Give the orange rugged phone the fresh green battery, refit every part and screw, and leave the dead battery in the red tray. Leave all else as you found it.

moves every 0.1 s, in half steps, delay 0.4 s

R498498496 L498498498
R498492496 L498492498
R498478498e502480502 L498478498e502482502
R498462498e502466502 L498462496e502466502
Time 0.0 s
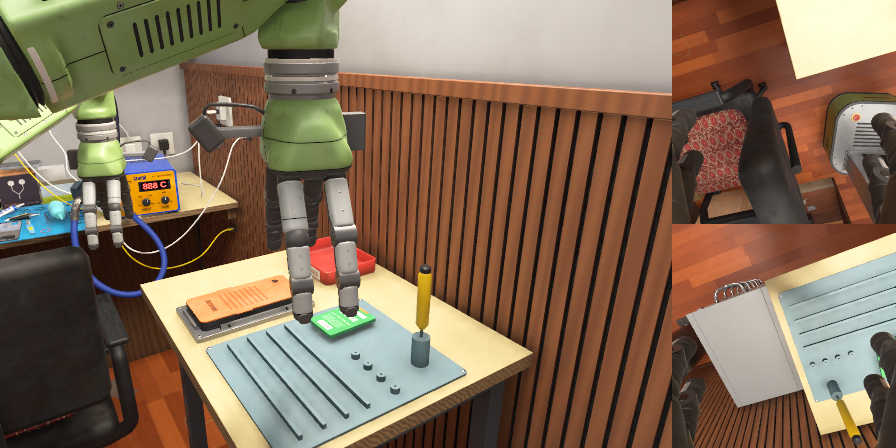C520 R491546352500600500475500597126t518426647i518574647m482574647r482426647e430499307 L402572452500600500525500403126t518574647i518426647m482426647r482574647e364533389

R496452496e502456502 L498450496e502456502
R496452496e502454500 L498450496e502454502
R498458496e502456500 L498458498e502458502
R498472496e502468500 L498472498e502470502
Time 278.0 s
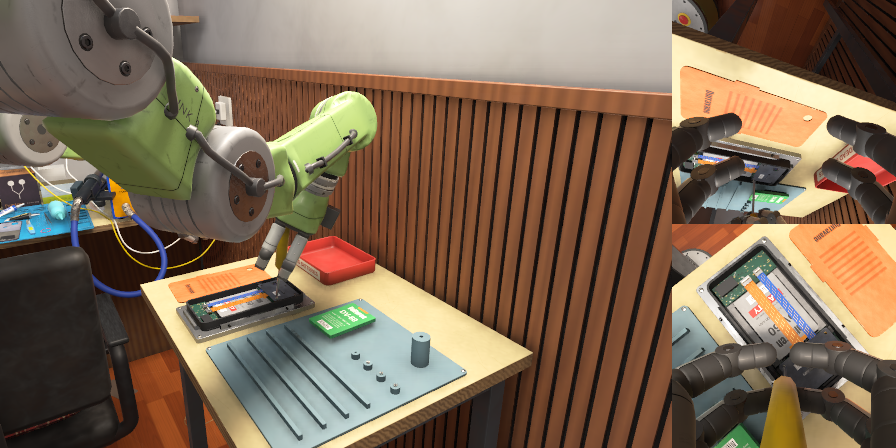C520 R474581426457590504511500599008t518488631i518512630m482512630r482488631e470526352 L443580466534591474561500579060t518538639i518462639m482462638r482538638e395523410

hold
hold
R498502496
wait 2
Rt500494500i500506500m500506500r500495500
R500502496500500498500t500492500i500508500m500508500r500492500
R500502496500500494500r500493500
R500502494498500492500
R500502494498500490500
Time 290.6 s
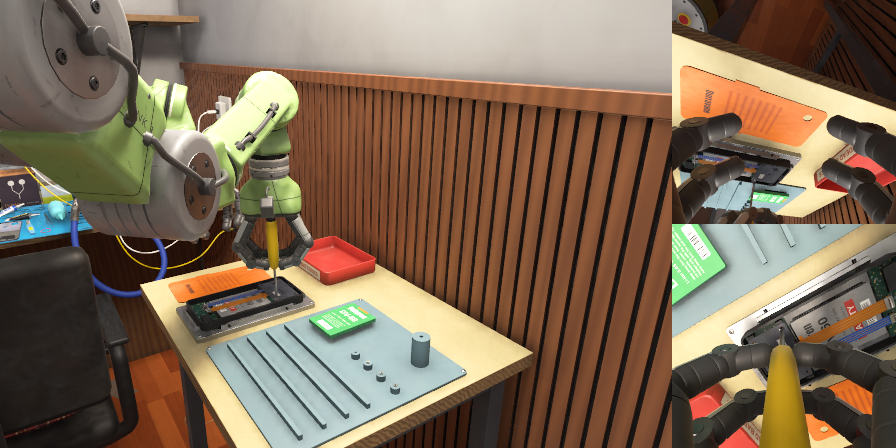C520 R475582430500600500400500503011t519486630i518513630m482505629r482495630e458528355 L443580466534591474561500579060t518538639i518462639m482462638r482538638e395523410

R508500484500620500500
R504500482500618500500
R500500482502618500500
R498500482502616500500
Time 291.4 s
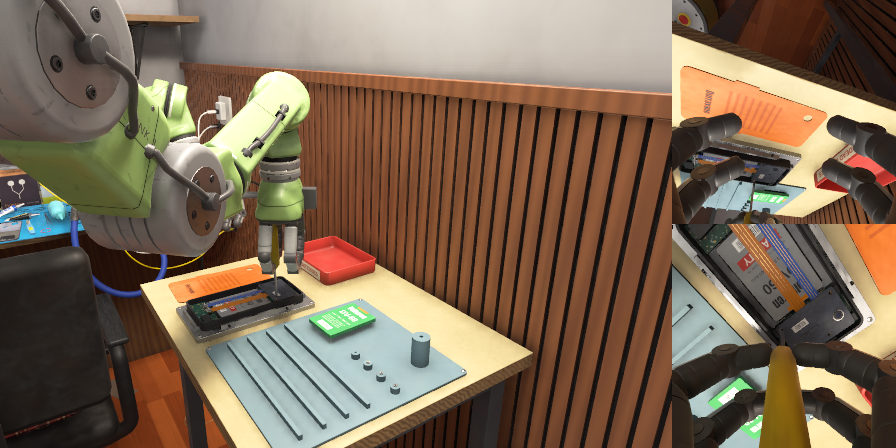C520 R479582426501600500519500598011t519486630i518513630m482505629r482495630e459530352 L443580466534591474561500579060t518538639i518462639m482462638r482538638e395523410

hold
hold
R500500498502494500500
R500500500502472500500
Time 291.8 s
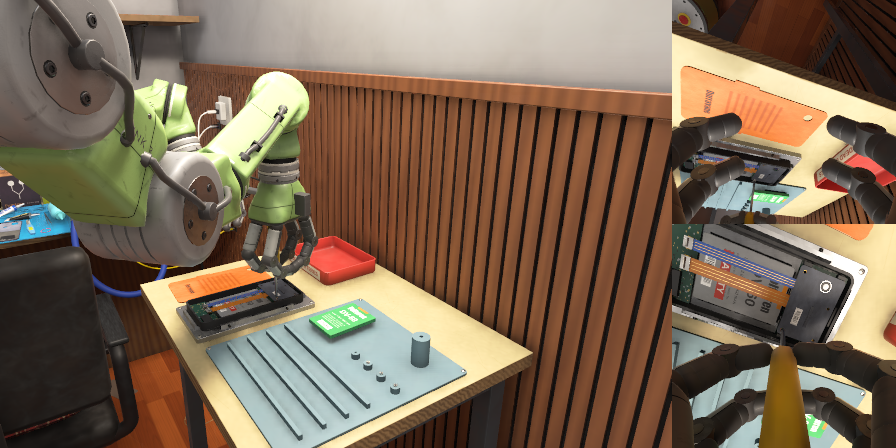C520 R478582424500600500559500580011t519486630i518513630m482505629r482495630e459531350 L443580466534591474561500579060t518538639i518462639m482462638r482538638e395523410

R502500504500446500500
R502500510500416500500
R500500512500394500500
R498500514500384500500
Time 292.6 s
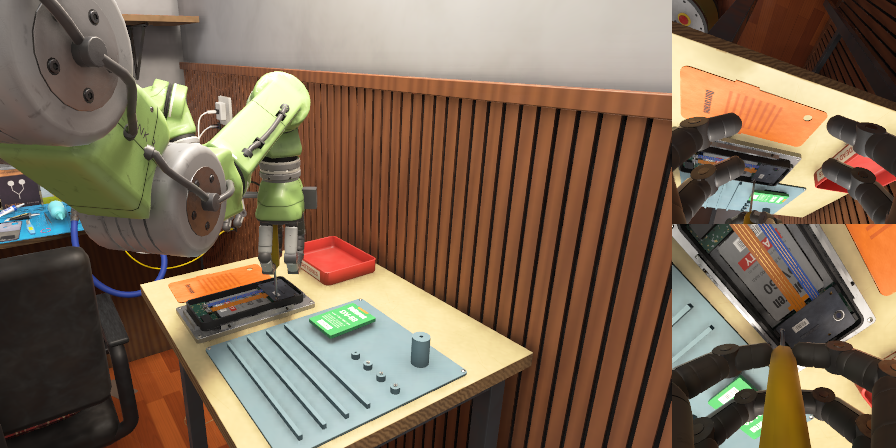C520 R479582427500600500487500599011t519486630i518513630m482505629r482495630e459529353 L443580466534591474561500579060t518538639i518462639m482462638r482538638e395523410

R484500506502382500500
R482500502502382500500
R482500498502382502500
R482500494500382502500
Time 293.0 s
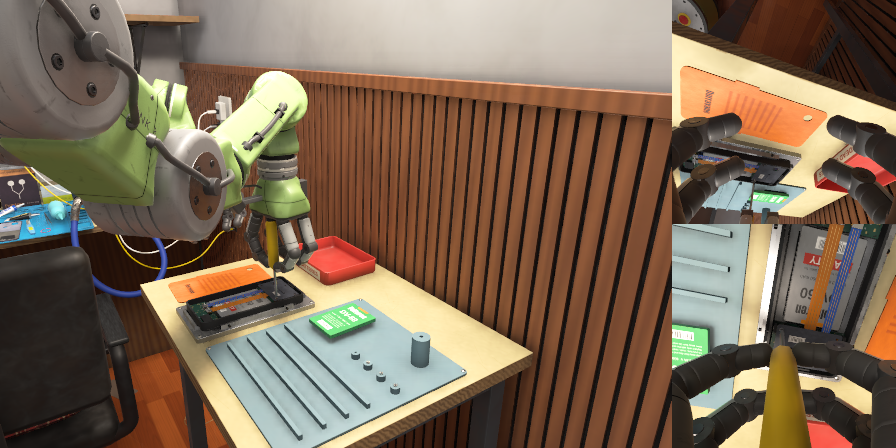C520 R477582429500600499423500563011t519486630i518513630m482505629r482495630e459527354 L443580466534591474561500579060t518538639i518462639m482462638r482538638e395523410

R482500492500380500500
R484500488500380500500
R486500486500382502500
R490500484502382502500
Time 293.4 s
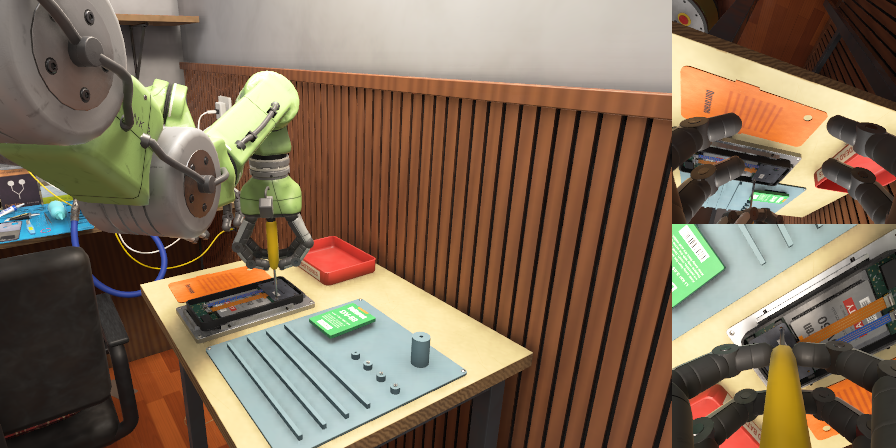C520 R474582430500600500401500484011t519486630i518513630m482505629r482495630e458527355 L443580466534591474561500579060t518538639i518462639m482462638r482538638e395523410

R493500480502382502500
R497500480500382500500
R500500482500382500500
R504500482500382502500
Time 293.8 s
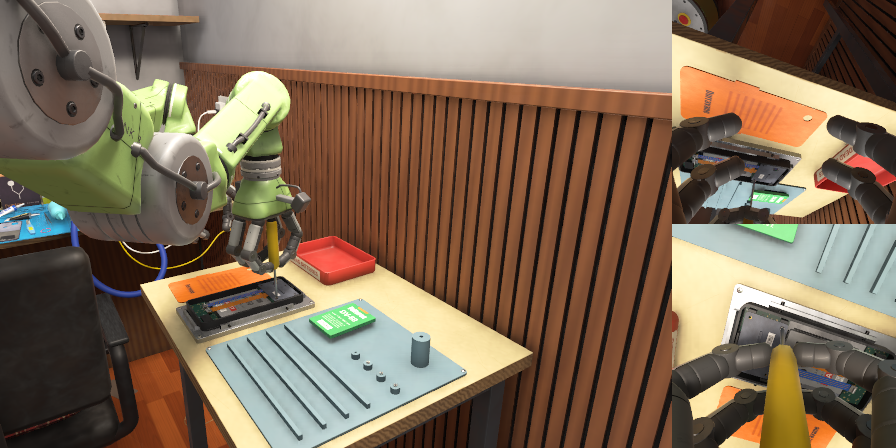C520 R471582428500600500457500410011t519486630i518513630m482505629r482495630e456529352 L443580466534591474561500579060t518538639i518462639m482462638r482538638e395523410

R506500482500382502500
R510500484500384500500
R512500486500384500500
R514500490500384500500
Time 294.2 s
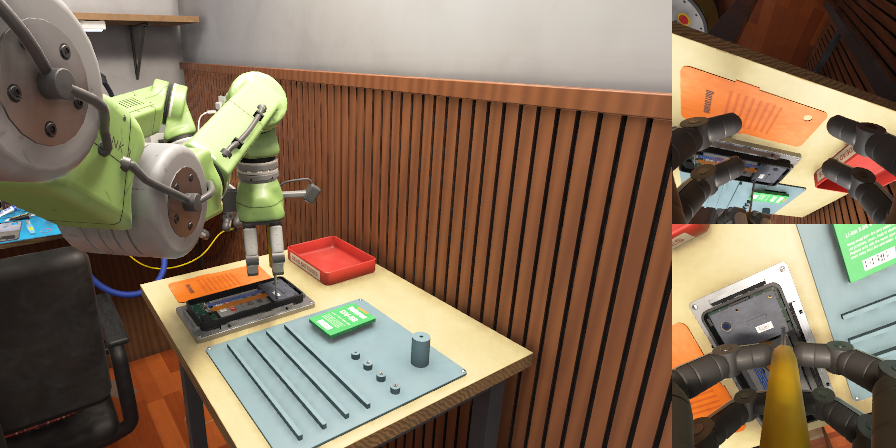C520 R471582425501600500530500405011t519487630i518513631m482505629r482495630e455530350 L443580466534591474561500579060t518538639i518462639m482462638r482538638e395523410

R514500494500386502500
R512500496500404502500
R510500498500430500500
R504498498500470500500
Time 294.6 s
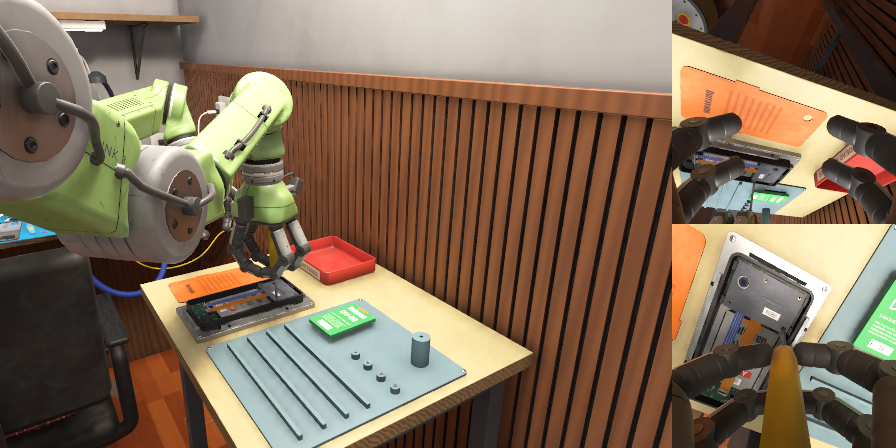C520 R473582422501600500592500460011t519487630i518513631m482505629r482495630e456530347 L443580466534591474561500579060t518538639i518462639m482462638r482538638e395523410

R500496498500504500500
R498496498500512500500
R498494498
hold
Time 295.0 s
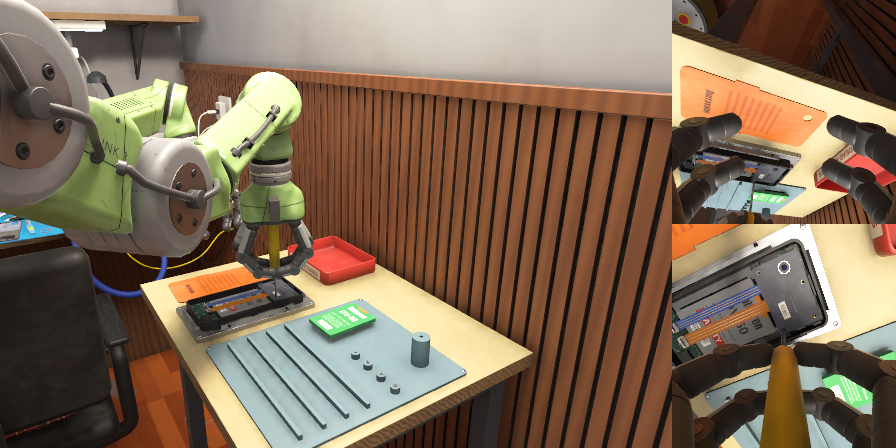C520 R476581422500600500598500521011t519487630i518513631m482505629r482495630e457528347 L443580466534591474561500579060t518538639i518462639m482462638r482538638e395523410

hold
hold
hold
hold
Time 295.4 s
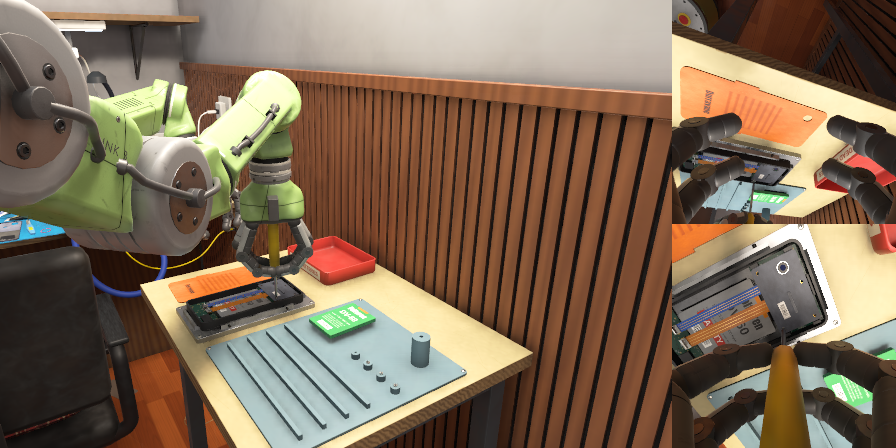C520 R475581422500600500599500516011t519487631i518514631m482505629r482495630e457528347 L443580466534591474561500579060t518538639i518462639m482462638r482538638e395523410

R500498496
R502498496
hold
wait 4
R500486498 Lt500496495i500506492m500506492r500494492
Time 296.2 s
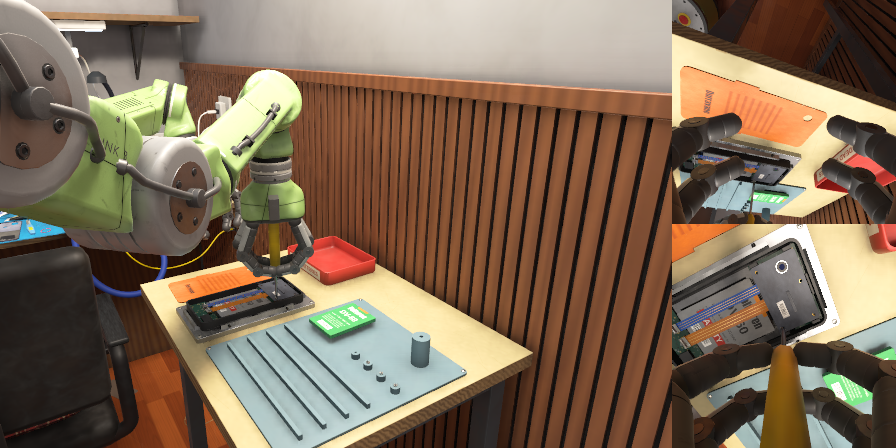C520 R476581422500600500599500516011t519487631i518513631m482505629r482495630e457528347 L443580466534591474561500579060t518538639i518462639m482462638r482538638e395523410

R500472496500502500500 Lt500489492i500511492m500511492r500489492
R504454492500508500500 Lt500489493i500512494m500512494r500488494
R514446484500520500500 Li500510498m500510498r500490498
R537460465500552500500e514490484 Li500511499m500511499r500489499e502502502
R557484445500582500500 Lt500498500i500513500m500513500r500487500
R568498438500598500500 Lt500497500i500512500m500512500r500488500
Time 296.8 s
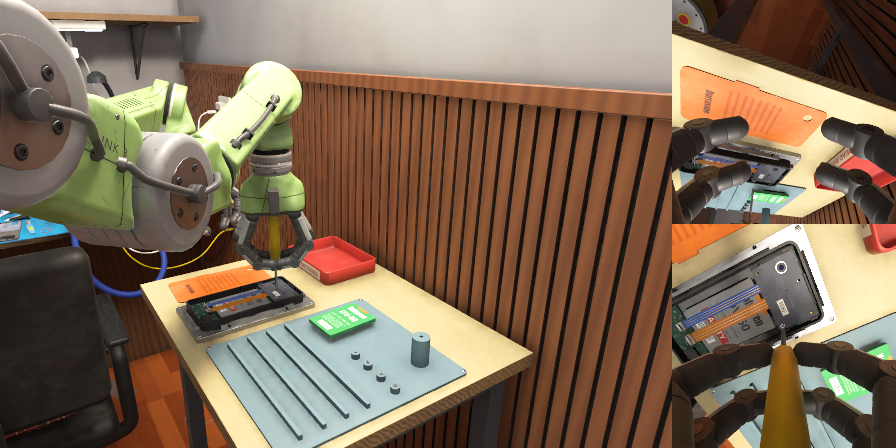C520 R476577422500600500599500514011t519487631i518513631m482505629r482495630e457527347 L443580466534591474561500579044t518530633i518470632m482470632r482530632e395523410

R570500440498602500500t500508495i501487492 Lt500495500i500505500m500505500r500495500
R571500444498602500500 Lt500490500i500504500m500504500r500496500
R571500446498602500500 L502500494t500488500
R573500448498602500500 L521502479t500499499i500505498m500505498r500495498
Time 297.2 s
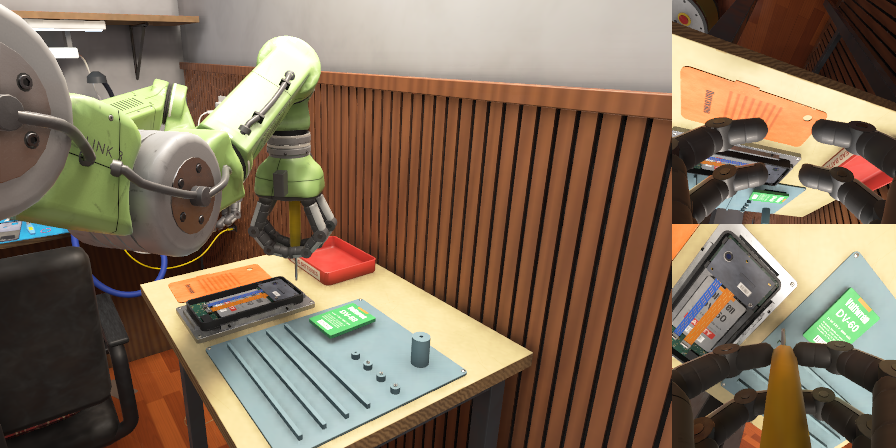C520 R487571412500600501592500462011t519487631i518513631m482505629r482495630e461527341 L443580466534591474561500579024t518525631i518485631m482485631r482515631e395524410

R575498450500600498500 L543506457500498500500t500500499i500501500m500501500r500499500
R579498450500600498500 L560508435504488504500t500499500i500501500m500501500r500499500
R577500450500596500500 L566512422506472510500t500494498i500505497m500505497r500495497
R567500458500582500500 L556510417509446520500t500497500i500499500m500499500r500501500
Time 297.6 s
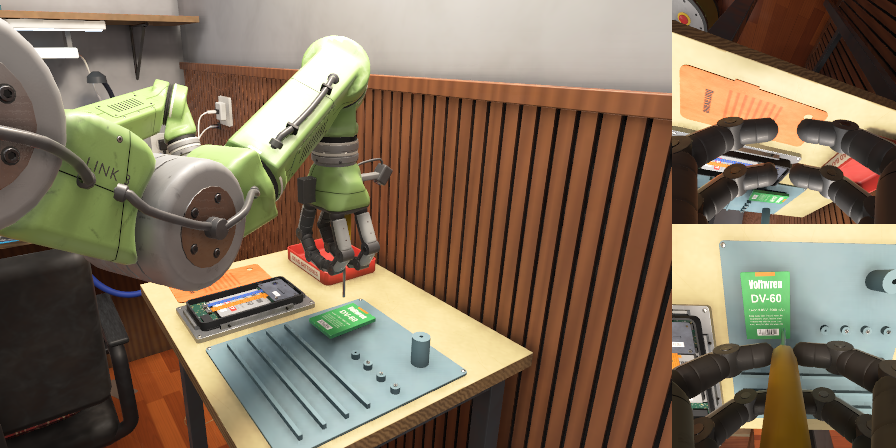C520 R500571402499600500549500413011t519487631i518513630m482505629r482495630e465530337 L444581466534591474561500579010t518514631i518488631m482488631r482512631e395524409

R551502469498562500500 L542510421511424530500t500497500
R528510483498536498500 L532508427509412534500t500499501
R510520492500514498500 L530506433505408536500
R500516500 L532508435497408536500
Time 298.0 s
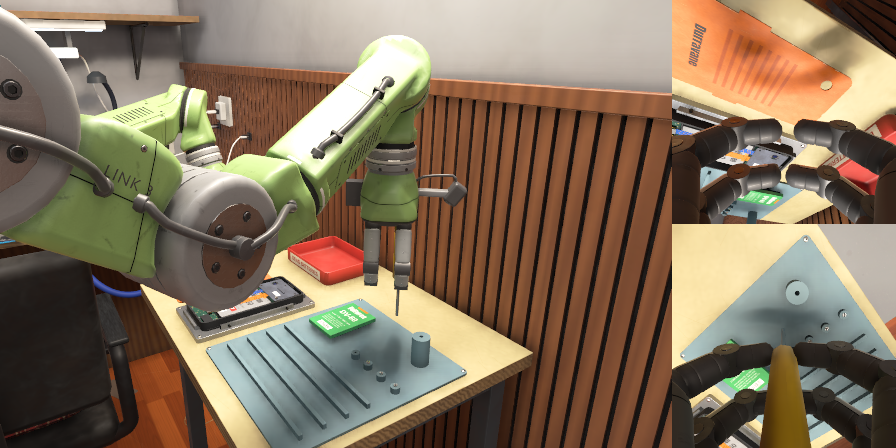C520 R517571392499600500480500402011t519487631i518513630m482505629r482495630e471531334 L456583452531593482549501587004t518513630i518492629m482492629r482508629e397528400

L534508439491414534500
L531508445491434526500
L527508451494458516500
R498498496 L521510459494480506500
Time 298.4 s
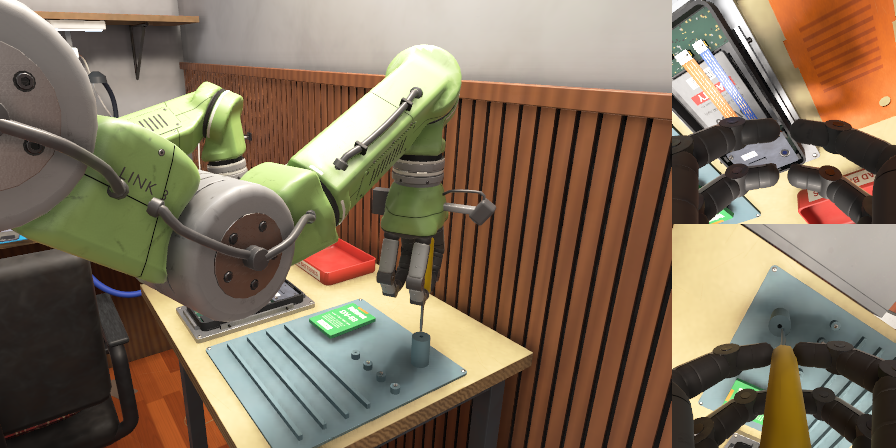C520 R522574389500600500458500409011t519487631i518513630m482505629r482495630e474533333 L464585436507600502479500598006t518511631i518489630m482489630r482511630e399532387

L515512468
L506514482
L502516492
L500510498
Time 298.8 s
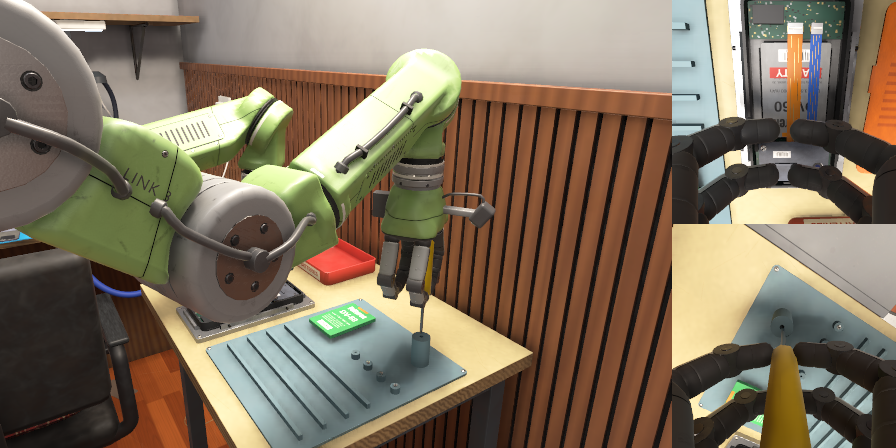C520 R522575390500600500458500409011t519487631i518513630m482505629r482495630e474533333 L469587426494600498447499585006t518511631i518489630m482489630r482511630e406530388

hold
hold
hold
hold
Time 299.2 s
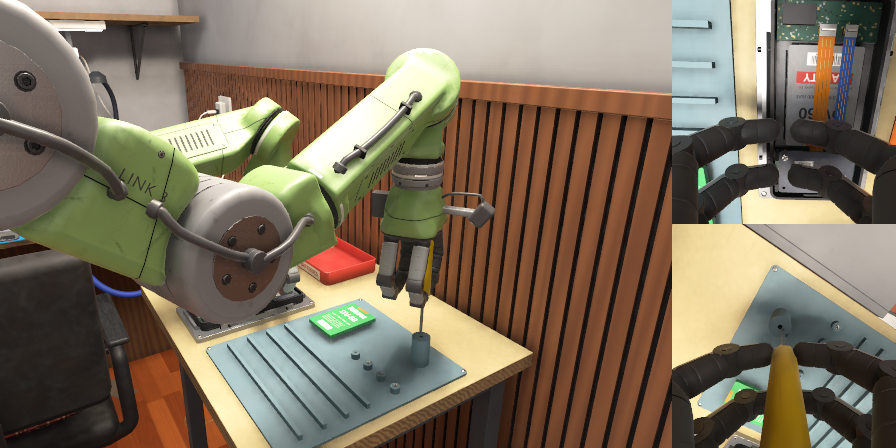C520 R522574389500600500458500409011t519487631i518513630m482505629r482495630e474533332 L471591423494600496447500584006t518511631i518489630m482489630r482511630e407531388

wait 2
R498498500 L498500500
L496500502
R498498500
L498498498
hold
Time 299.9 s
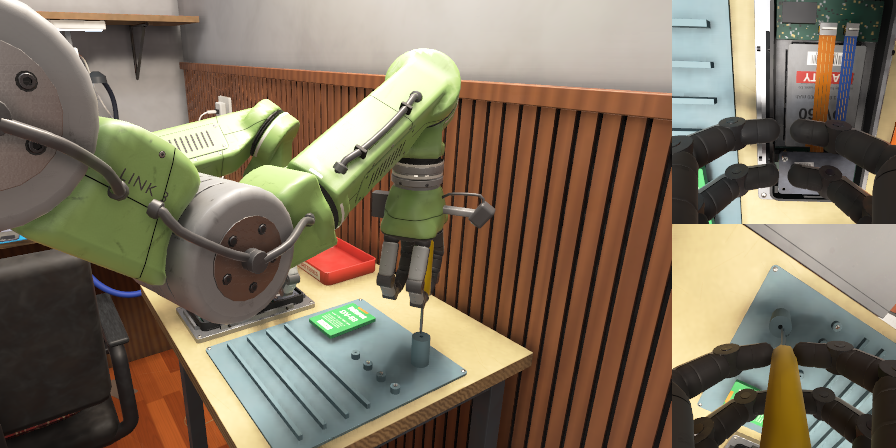C520 R522574389500600500458500409011t519487631i518513630m482505629r482495630e474533332 L471591423494600496447500585006t518511631i518489630m482489630r482511630e407532388

hold
R498502500
R500508500
R500510500
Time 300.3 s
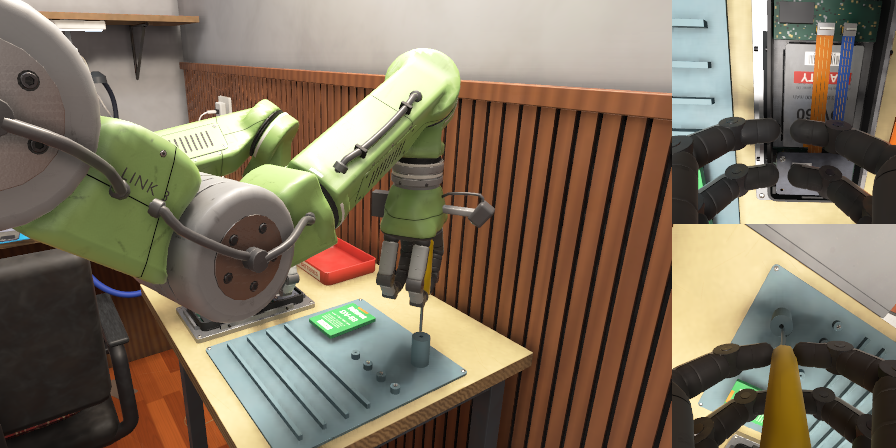C520 R522574390500600500458500409011t519487631i518513630m482505629r482495630e474533333 L471591423494600496447500585006t518511631i518489630m482489630r482511630e407532388

R500508502
hold
hold
R498500498
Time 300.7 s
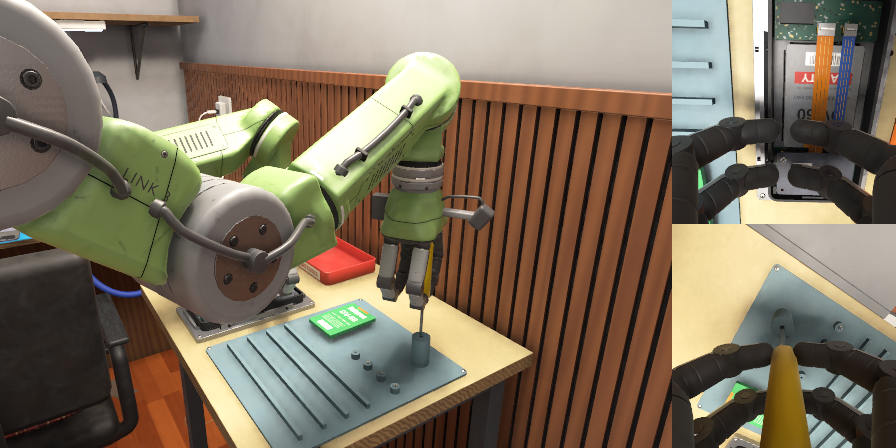C520 R522576390500600500458500409011t519487631i518513630m482505629r482495630e474533333 L471591423494600496447500585006t518511631i518489630m482489630r482511630e407532388

R498502498
R498504498
R498504500
hold
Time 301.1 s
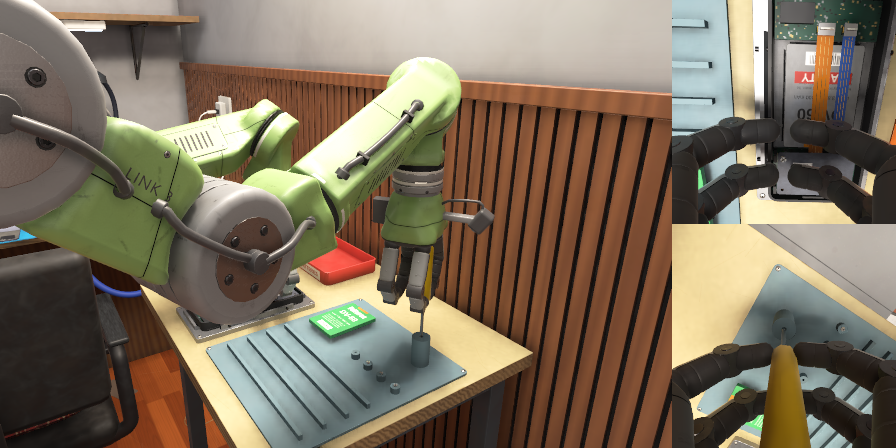C520 R522577390500600500458500409011t519487631i518513630m482505629r482495630e474533333 L471591423494600496447500585006t518511631i518489630m482489630r482511630e407532388

hold
R498498498
hold
hold
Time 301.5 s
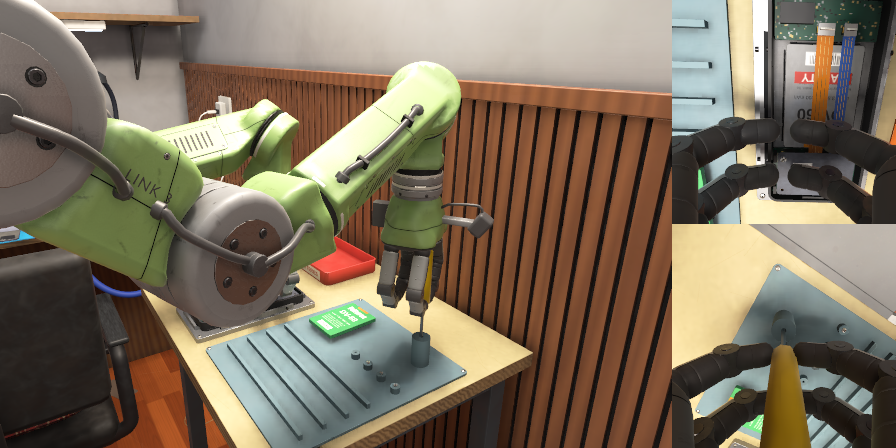C520 R522578390500600500458500409011t519487631i518513630m482505629r482495630e474533333 L471591423494600496447500585006t518511631i518489630m482489630r482511630e407532388

R498512498
R498524498
R498530500
R498526500
R498520498
R498514498
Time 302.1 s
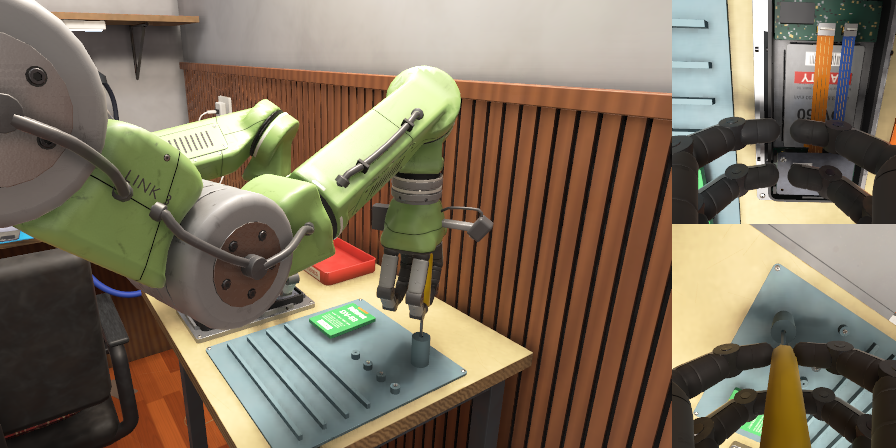C520 R522580390500600500458500409011t519487631i518513630m482505629r482495630e474534332 L471591423494600496447500585006t518511631i518489630m482489630r482511630e407532388

hold
hold
hold
Rt500504498i501493497m500494497r500506497
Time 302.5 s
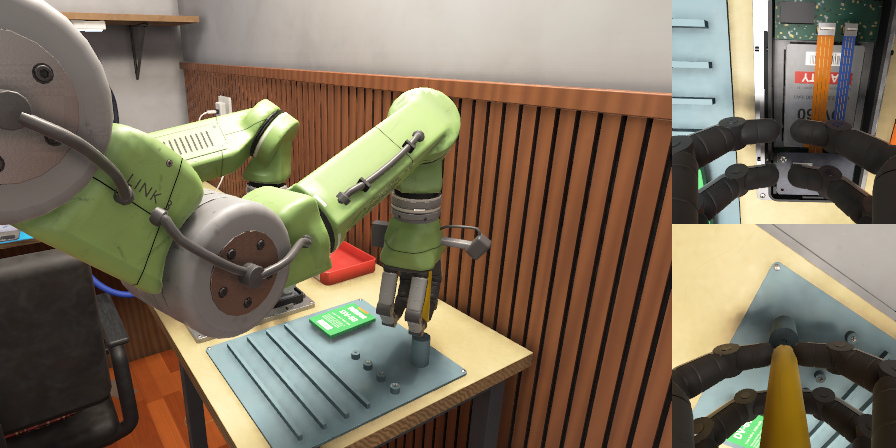C520 R522585390500600500458500409011t519487631i518513630m482505629r482495630e474535332 L471591423494600496447500585006t518511631i518489630m482489630r482511630e407532388

Rt500501500i500499500m500499500r500501500
Rt500499500i500501500m500501500r500499500
Rt500498499i500501499m500501499r500499499
Rt500498499i500502499m500502499r500498499
Rt500498499i500502499m500502499r500498499
Rt500493500i500508500m500512501r500488501
Rt500492500i500509500m500514501r500485501
Rt500495500i500506500m500512501
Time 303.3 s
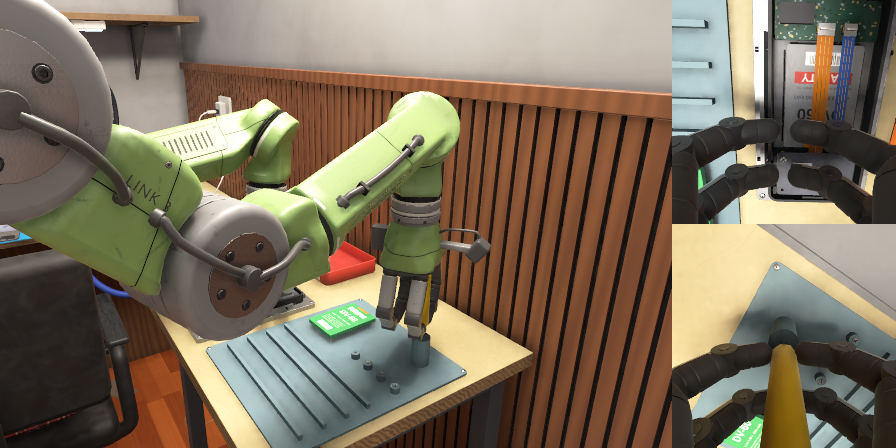C520 R522586390500600500458500409015t519485631i518515631m482507630r482493630e473535332 L471591423494600496447500585006t518511631i518489630m482489630r482511630e407532388

Ri500502500
Rm500503500
Ri500499500
hold
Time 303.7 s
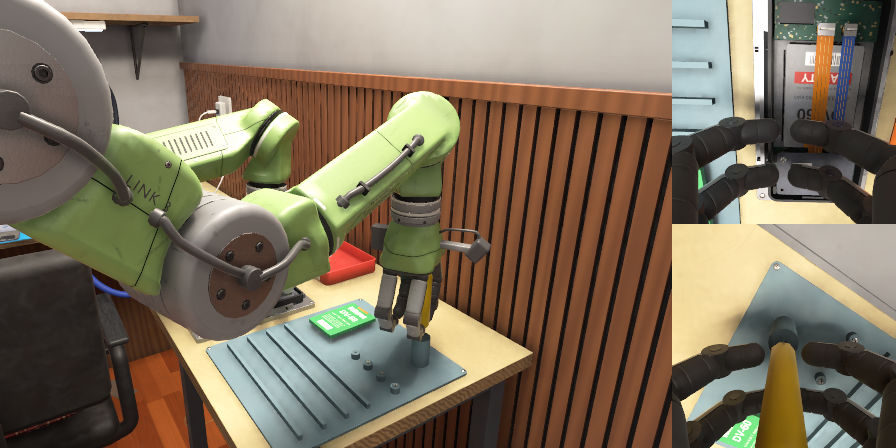C520 R522586390500600500458500409027t519478631i518521631m482516630r482484630e473535332 L471591423494600496447500585006t518511631i518489630m482489630r482511630e407532388

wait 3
R498494500500504500500
R498484502500510500500
R498476502500514500500
R498474502500516500500
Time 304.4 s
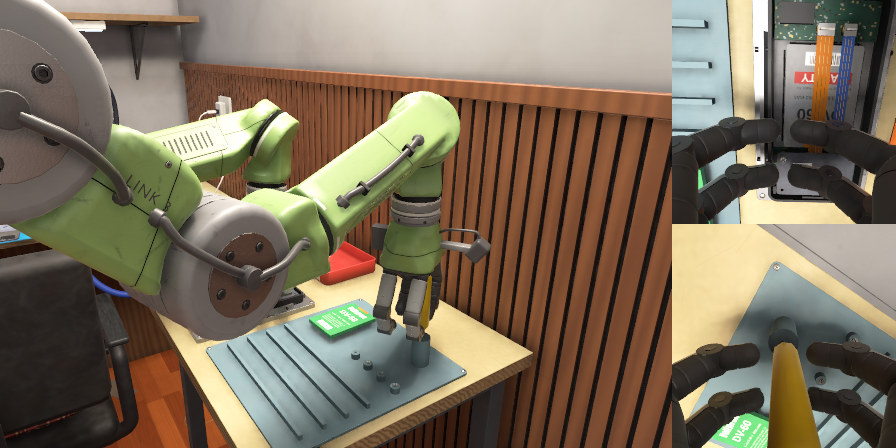C520 R522586390500600500458500409030t519477630i518523630m482523630r482477631e473535332 L471591423494600496447500585006t518511631i518489630m482489630r482511630e407532388

R498474502500516500500
R498474502500514500500
R498482502500510500500
R498492500500506500500
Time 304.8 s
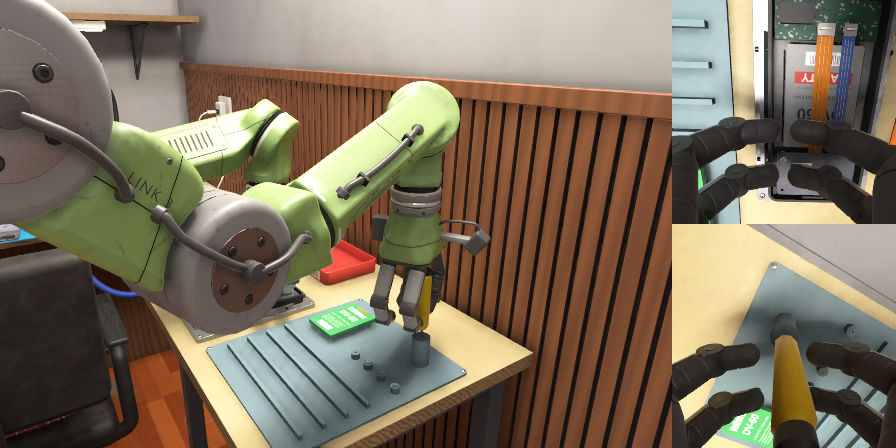C520 R522582391500600500451500413030t519477630i518523630m482523630r482477631e474535332 L471591423494600496447500585006t518511631i518489630m482489630r482511630e407532388

hold
hold
hold
hold
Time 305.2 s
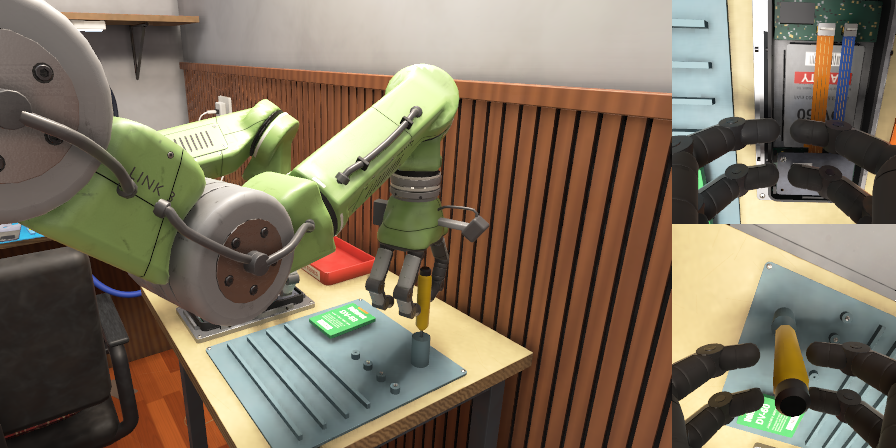C520 R522578391500600500443500418030t519477630i518523630m482523630r482477631e474533333 L471591423494600496447500585006t518511631i518489630m482489630r482511630e407532388

hold
hold
R500498496
R500498494
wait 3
Rt500505500i500495500m500495500r500505500
hold
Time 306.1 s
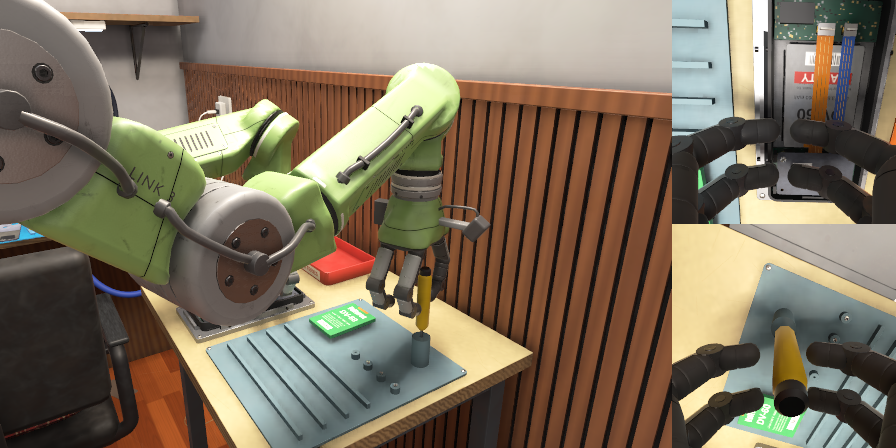C520 R522578391500600500443500418030t519477630i518523630m482523630r482477631e474534333 L471591423494600496447500585006t518511631i518489630m482489630r482511630e407532388

Rt500505500i500495500r500505500
Rt500503500i500495500m500495500r500505500
Ri500495500m500495500r500505500
Rt500502500i500495500r500505500
Rt500503500i500495500m500495500r500505500
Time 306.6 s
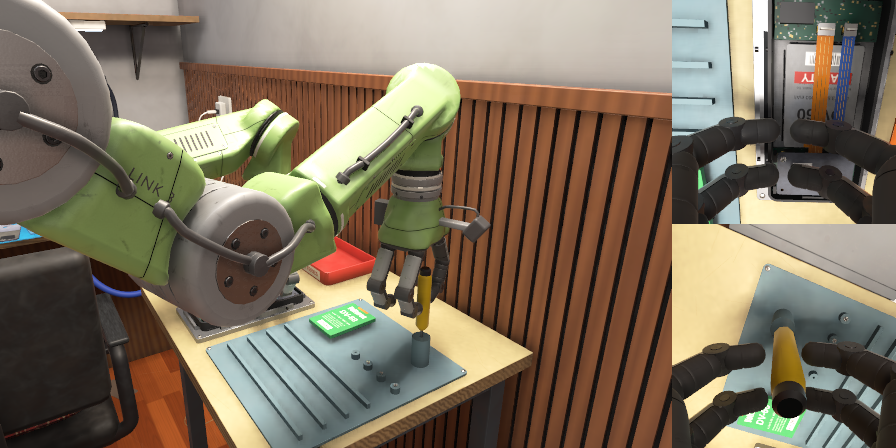C520 R522578391500600500443500418021t519482630i518518630m482518630r482481631e474534333 L471591423494600496447500585006t518511631i518489630m482489630r482511630e407532388

Rt500499500i500499500m500495500r500505500
Rm500495500r500505500
Ri500501500m500495501r500505500
Rm500495500r500505500
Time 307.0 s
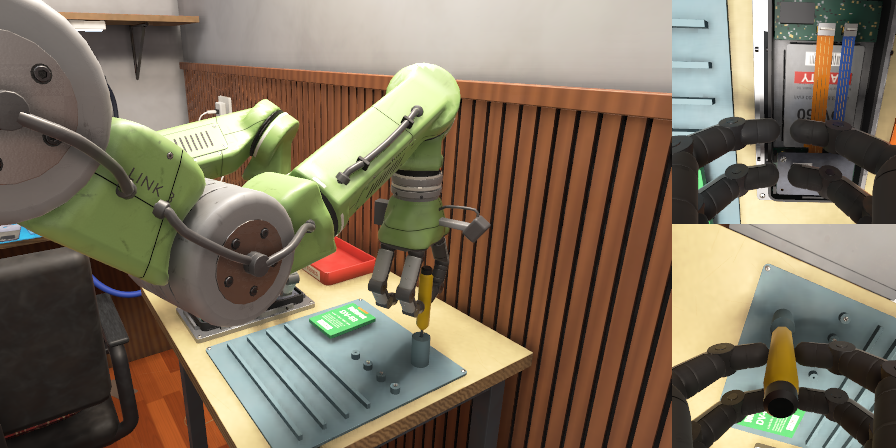C520 R522578391500600500443500418015t519483631i518514631m482514630r482486631e474534333 L471591423494600496447500585006t518511631i518489630m482489630r482511630e407532388

Rm500495500r500505500
Rt500505498i500494497m500496497r500504497
Rt500509497i500489495m500492494r500508494
Rt500511495i500485492m500488491r500512491
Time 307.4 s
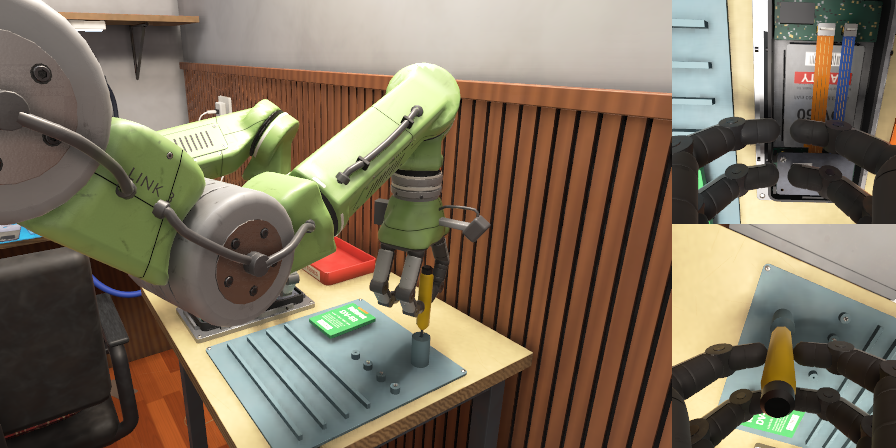C520 R522578391500600500443500418016t519482631i518514631m482508631r482492631e474534333 L471591423494600496447500585006t518511631i518489630m482489630r482511630e407532388

Rt500509496i500487493m500489493r500511493
R498498498t500509496i500486493
hold
hold
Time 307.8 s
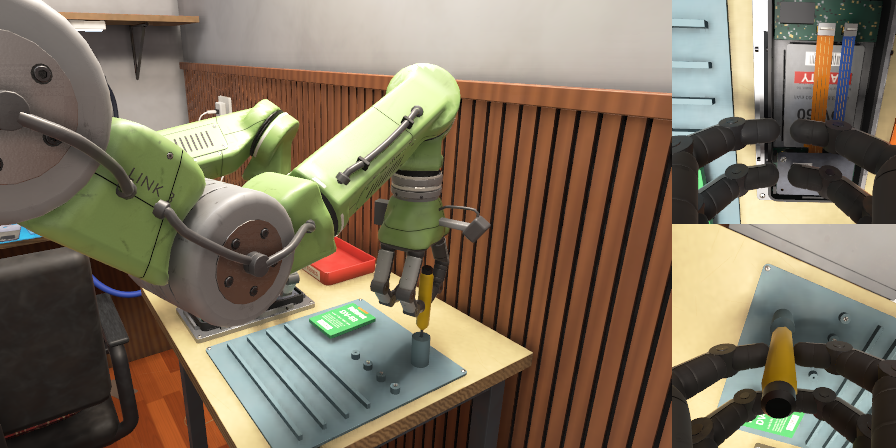C520 R522578391500600500443500418012t519485630i518513630m482506630r482494630e474534333 L471591423494600496447500585006t518511631i518489630m482489630r482511630e407532388

R498480498
R498460498
R500450498
R500448500
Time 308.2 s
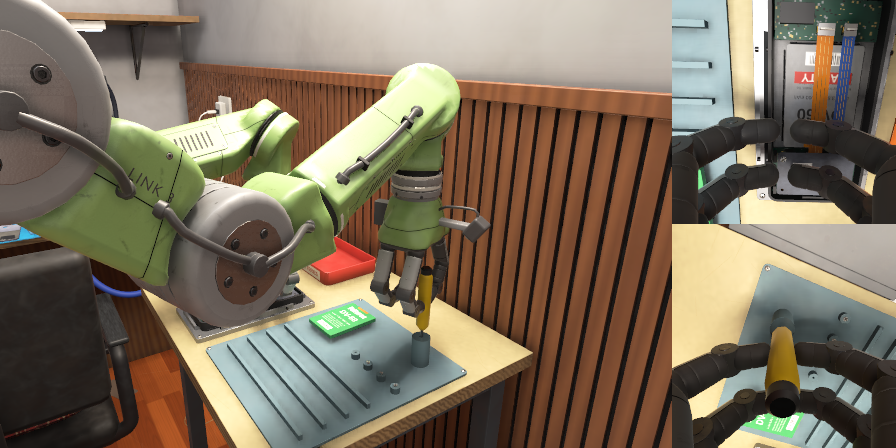C520 R522578391500600500443500418011t519486630i518513631m482506630r482494630e474534333 L471591423494600496447500585006t518511631i518489630m482489630r482511630e407532388

R500440502
R504430508498496500500
R515422526498490500500
R527418545500482500500
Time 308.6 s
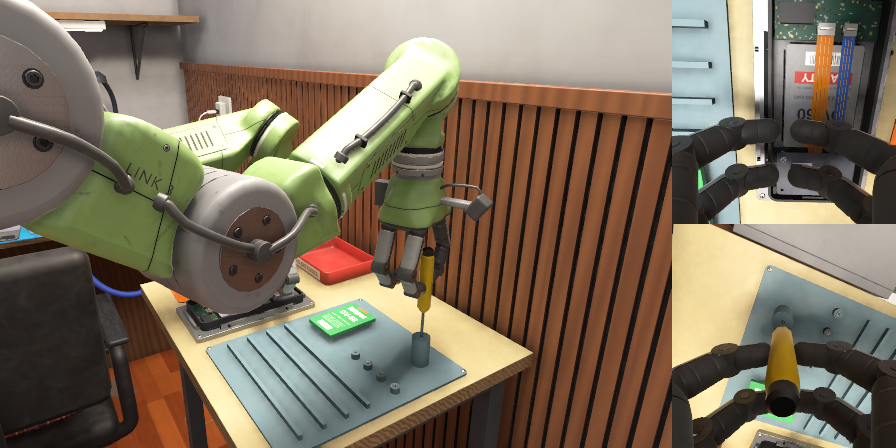C520 R522570391500600500443500418011t519486630i518513631m482506630r482494630e475532334 L471591423494600496447500585006t518511631i518489630m482489630r482511630e407532388

R533420555500480500500
R535424555500480500500
R527434545500482500500
R519450530502486500500
